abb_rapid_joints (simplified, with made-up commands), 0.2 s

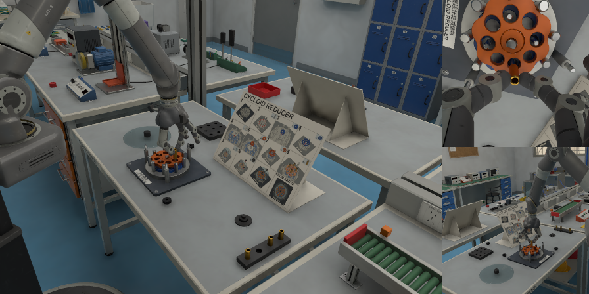R joints 4 37 -23 118 23 32 -50, 509 -187 111, 6 -1 -100, 99 -13 7, 9, tips 0 -18 176, 30 95 176, 0 14 178, -30 95 176. Torso joints 833. Base. Camera -372 -853 722, 77 41 -48, 48 -88 2
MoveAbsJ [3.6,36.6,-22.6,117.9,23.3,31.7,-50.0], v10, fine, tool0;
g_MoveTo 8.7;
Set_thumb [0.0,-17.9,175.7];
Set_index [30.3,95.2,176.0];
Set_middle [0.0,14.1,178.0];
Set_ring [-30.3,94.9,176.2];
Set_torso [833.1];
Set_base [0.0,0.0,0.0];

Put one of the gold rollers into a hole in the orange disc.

MoveAbsJ [4.0,37.2,-22.1,117.9,23.9,31.0,-50.1], v30, fine, tool0;
g_MoveTo 0.0;
Set_thumb [0.0,-5.8,171.0];
Set_index [30.3,95.3,176.0];
Set_middle [0.0,-3.2,170.1];
Set_ring [-30.3,94.8,176.3];
